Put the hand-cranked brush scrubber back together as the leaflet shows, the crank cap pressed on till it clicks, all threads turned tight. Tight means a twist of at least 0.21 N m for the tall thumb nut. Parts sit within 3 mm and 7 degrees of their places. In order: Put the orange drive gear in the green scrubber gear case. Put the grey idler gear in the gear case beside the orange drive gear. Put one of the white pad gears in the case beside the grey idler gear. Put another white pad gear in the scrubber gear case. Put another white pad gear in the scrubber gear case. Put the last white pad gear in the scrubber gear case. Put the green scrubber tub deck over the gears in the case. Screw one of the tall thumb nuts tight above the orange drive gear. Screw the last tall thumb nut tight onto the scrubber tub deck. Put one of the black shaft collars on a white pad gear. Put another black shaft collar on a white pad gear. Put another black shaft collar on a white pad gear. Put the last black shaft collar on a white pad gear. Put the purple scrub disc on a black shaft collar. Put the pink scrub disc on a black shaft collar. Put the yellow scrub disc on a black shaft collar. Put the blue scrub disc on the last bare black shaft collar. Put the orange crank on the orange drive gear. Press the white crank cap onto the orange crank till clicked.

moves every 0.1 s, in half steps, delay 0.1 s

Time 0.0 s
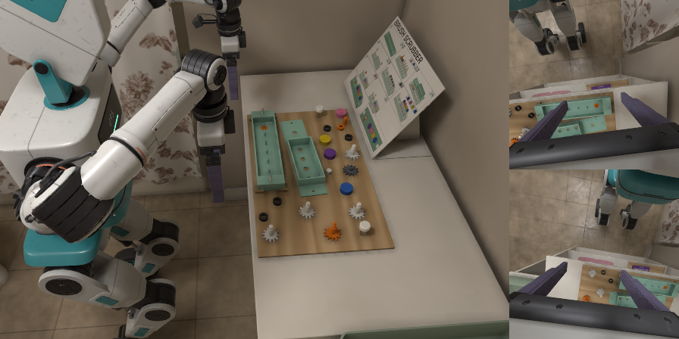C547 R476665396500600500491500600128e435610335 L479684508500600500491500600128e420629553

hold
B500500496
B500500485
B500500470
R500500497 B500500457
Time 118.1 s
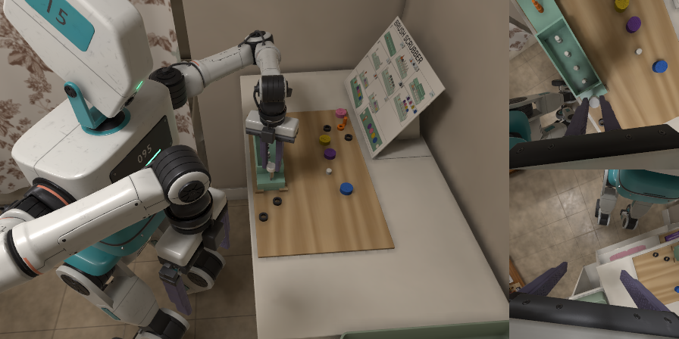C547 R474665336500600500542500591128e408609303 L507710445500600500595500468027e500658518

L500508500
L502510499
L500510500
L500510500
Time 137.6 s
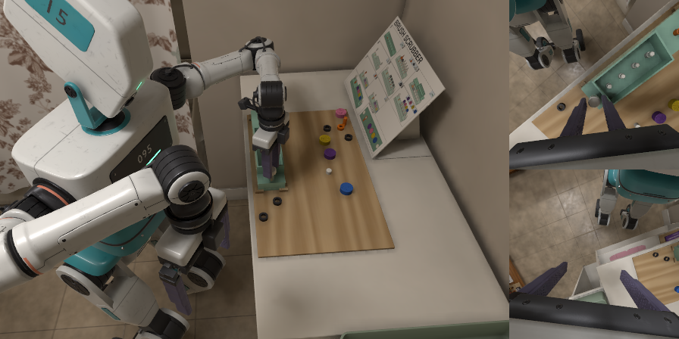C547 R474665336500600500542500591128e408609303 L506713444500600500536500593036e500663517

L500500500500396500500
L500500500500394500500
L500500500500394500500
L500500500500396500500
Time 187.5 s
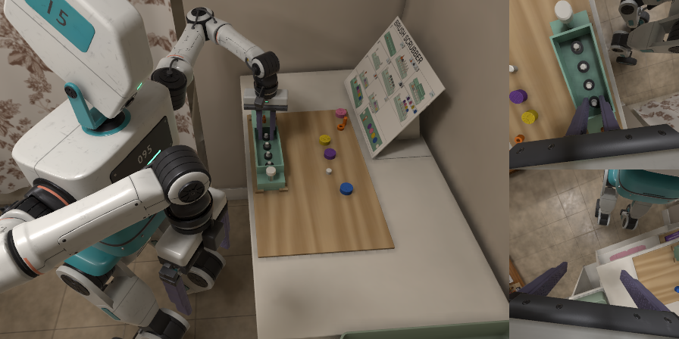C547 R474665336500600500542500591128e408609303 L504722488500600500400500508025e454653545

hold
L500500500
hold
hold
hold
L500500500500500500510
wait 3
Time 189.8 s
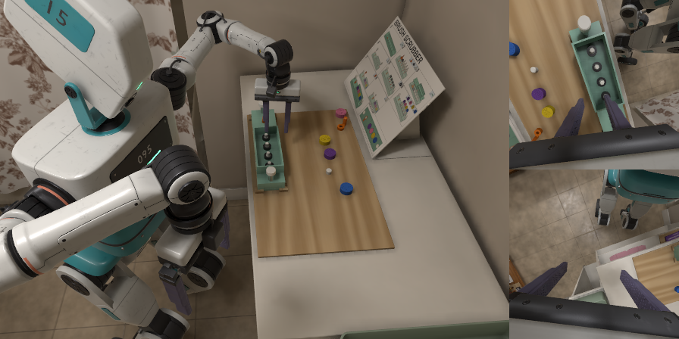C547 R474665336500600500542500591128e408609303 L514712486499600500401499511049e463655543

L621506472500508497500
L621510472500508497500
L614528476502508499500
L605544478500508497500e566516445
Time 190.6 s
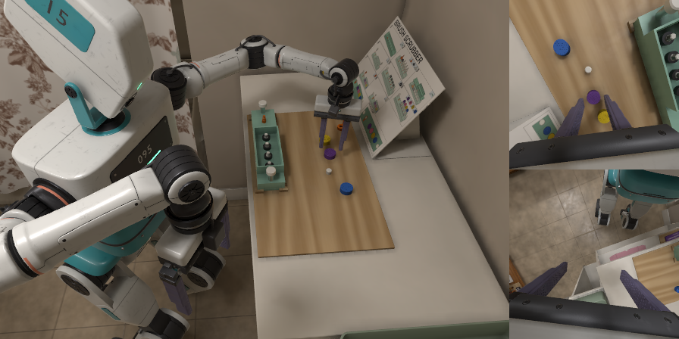C547 R474665336500600500542500591128e408609303 L555722477499600500402499520049e496665521

L503504500
hold
hold
hold
L497508500500498500500
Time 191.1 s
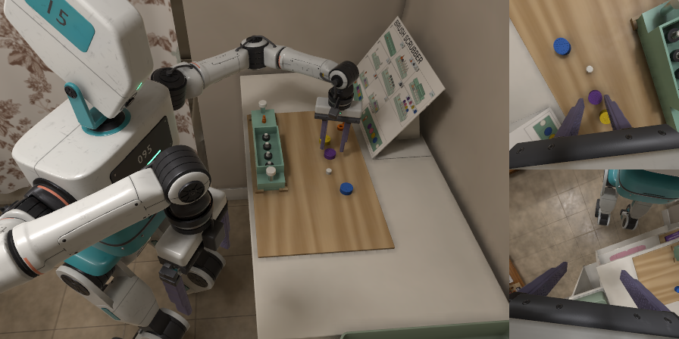C547 R474665336500600500542500591128e408609303 L555723477500600500402500520049e496665522

L494514500
L496522501500498500500
L498528501
L500526500
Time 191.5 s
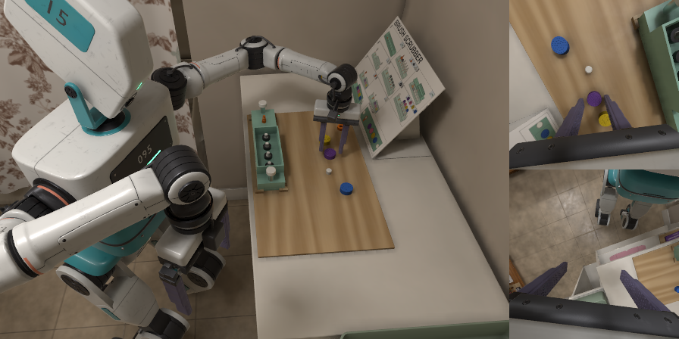C547 R474665336500600500542500591128e408609303 L554726477500600500402500519049e495666522

L500516500500500500460
L500508500499500498460
L500502500500500500460
L500500500
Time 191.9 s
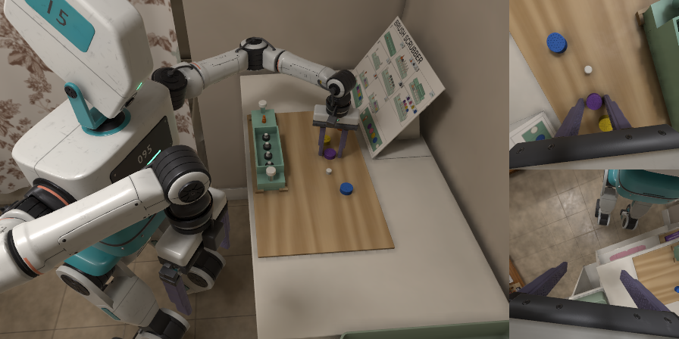C547 R474665336500600500542500591128e408609303 L554730477500600500402500519039e495666523

L500500500500500500490
L500500500500500500490
L500500500500500500490
hold
hold
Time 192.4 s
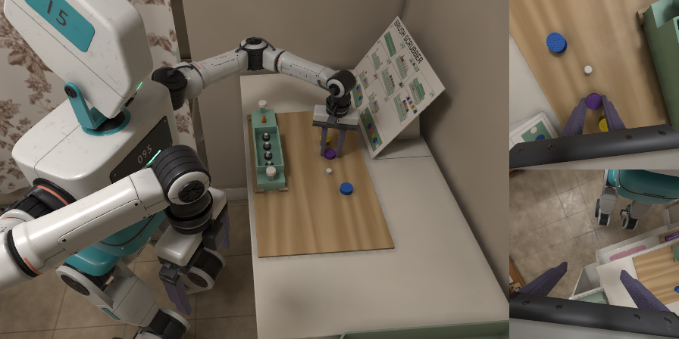C547 R474665336500600500542500591128e408609303 L554730477500600500402500519036e495666522

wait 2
L481476506500496500500
L458450510500492500500
L422424517497484500500
L392414525498478501500
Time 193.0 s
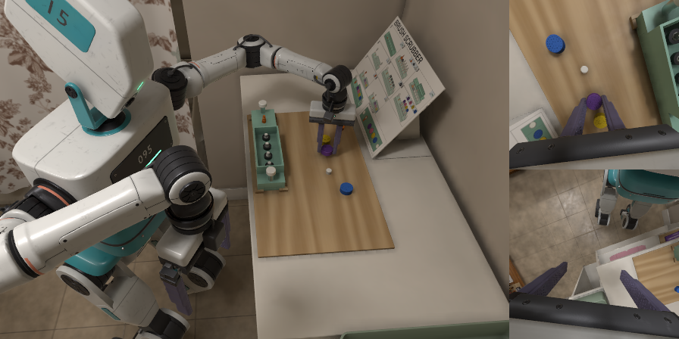C547 R474665336500600500542500591128e408609303 L548723478501600500401501515036e489663529

L374436529500476503500
L369470529501474504500
L370490527498474504500
L379496525498476504500
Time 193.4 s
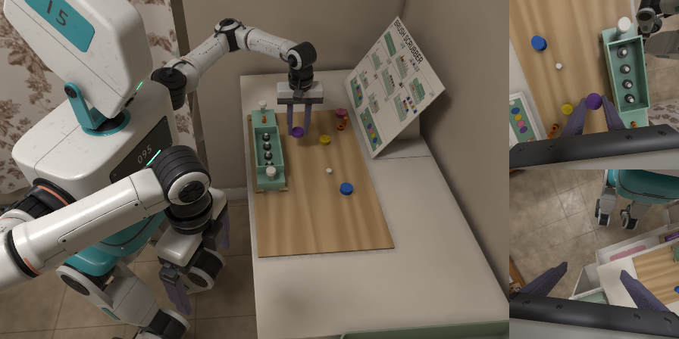C547 R474665336500600500542500591128e408609303 L521711484501600500400501496036e468656541

L408500519500482503500e419484525
L442502513500488503500
L474506507
L491512502
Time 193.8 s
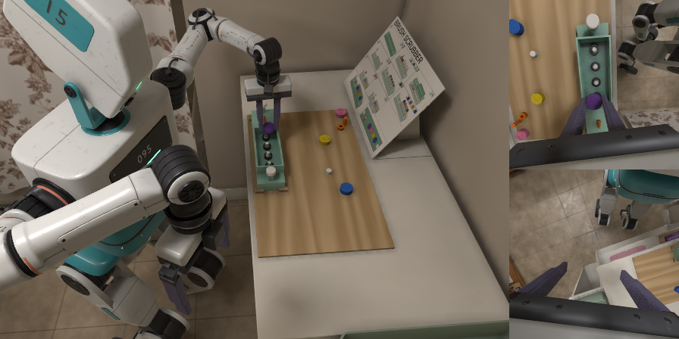C547 R474665336500600500542500591128e408609303 L504711489501600500401501484036e455653545

L499520498
L500522500
L500514500
hold
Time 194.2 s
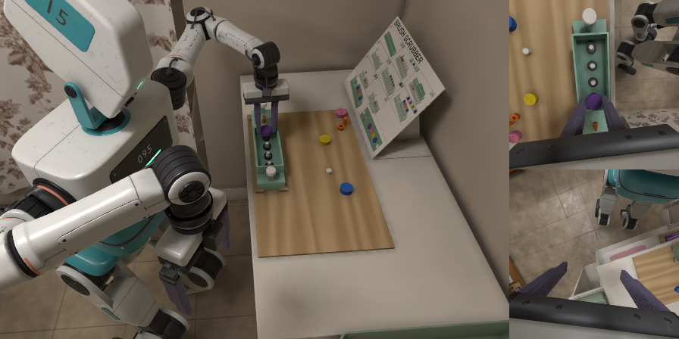C547 R474665336500600500542500591128e408609303 L503715488500600500401500484036e454652545

hold
hold
L501502502
L503506500
L502508499
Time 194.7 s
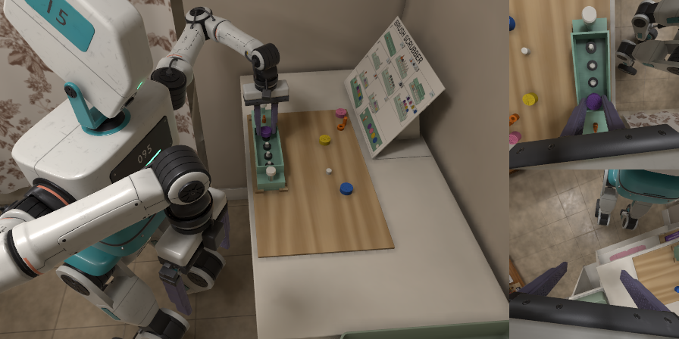C547 R474665336500600500542500591128e408609303 L504716489500600500401500484036e454652545

L502508499
L500506500
L500510500
hold
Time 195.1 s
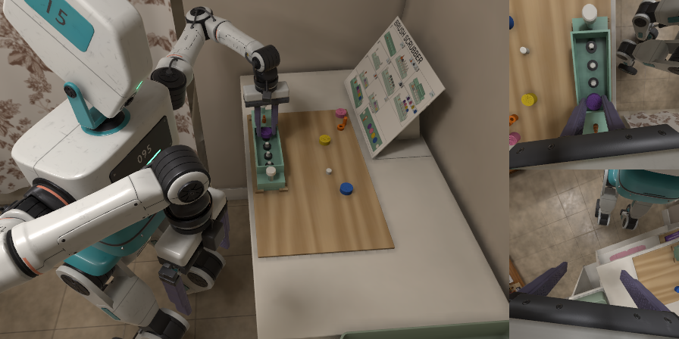C547 R474665336500600500542500591128e408609303 L504717488500600500401500484036e454652545

L500496500
L500490500
hold
hold
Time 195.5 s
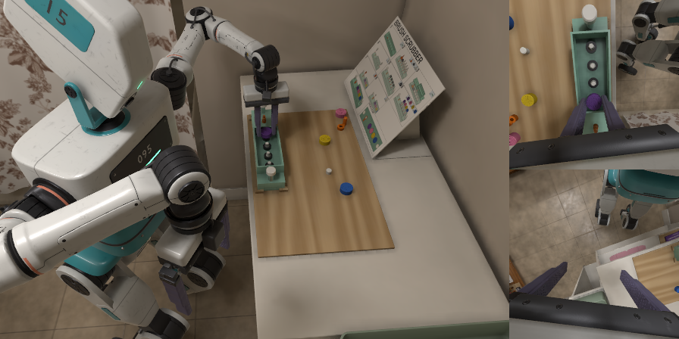C547 R474665336500600500542500591128e408609303 L504717488500600500401500484036e454652545

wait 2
L500502500
L500504500
L500506500
L500508500
L500506500
L500502500
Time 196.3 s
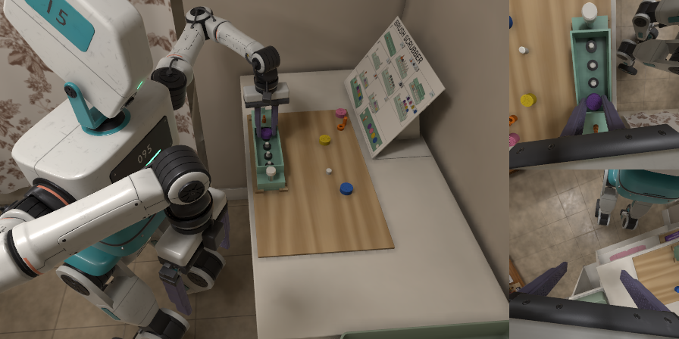C547 R474665336500600500542500591128e408609303 L504718489500600500401500484036e454652545

hold
hold
L502500499500500500510
L502500499500500500507
L500500500
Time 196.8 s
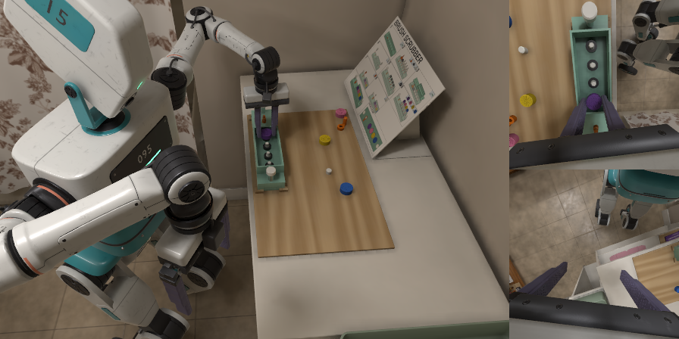C547 R474665336500600500542500591128e408609303 L504718488500600500401500484036e454652545

hold
hold
hold
hold
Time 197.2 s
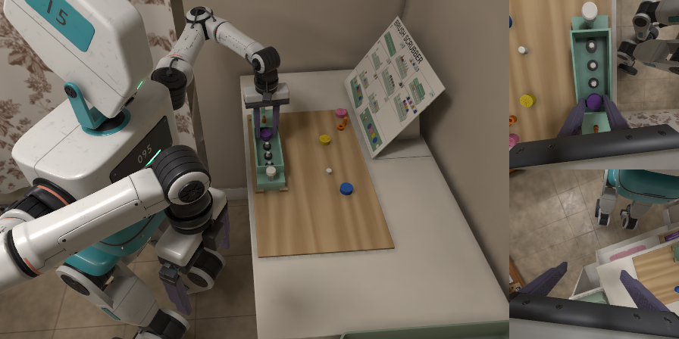C547 R474665336500600500542500591128e408609303 L504718488500600500401500484043e454652545

hold
L500480500
L500464500
L503470500
L505484503
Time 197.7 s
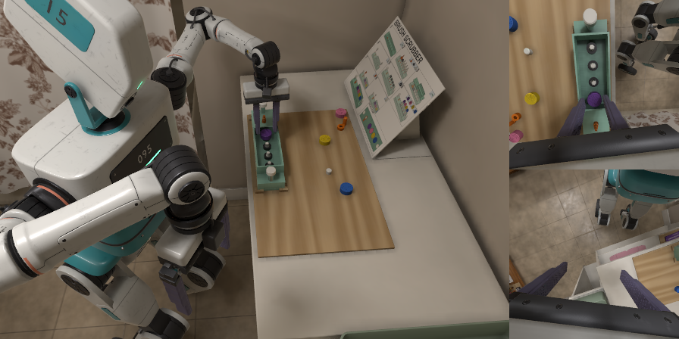C547 R474665336500600500542500591128e408609303 L504713489500600500401500484043e455652545

L522494513501504502500
L543498526501508502506
L571502542500514500500
L592502555500518500500
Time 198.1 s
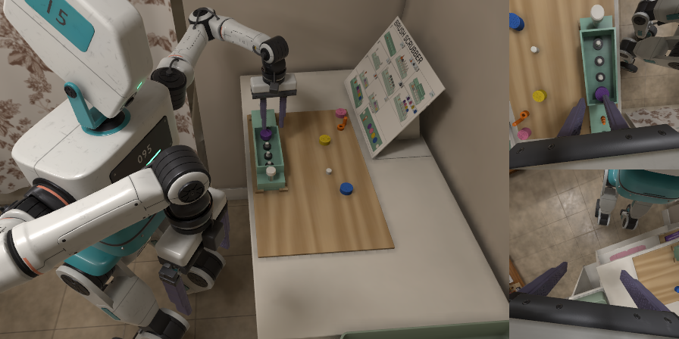C547 R474665336500600500542500591128e408609303 L513712494499600500401499490049e458653544

L605500560502520499500
L607500563502522499500
L609500565502522499500
L609502565500522497500
